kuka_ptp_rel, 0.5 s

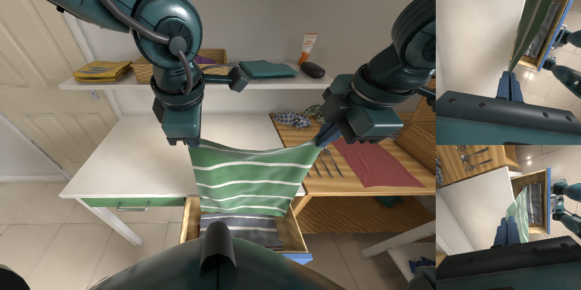R joints 116 62 -86 131 101 -96 -21, 363 -224 1185, 28 0 -96, -96 -1 -28, 2. L joints 166 7 -136 120 -35 46 155, 359 51 1186, 28 -1 -96, -96 -2 -28, 2. Torso joints 470. Base. Head 0 43. Camera 112 0 1403, 73 0 -68, 0 -100 0

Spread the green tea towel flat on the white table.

R: GRIP(0.0)
L: GRIP(0.4)
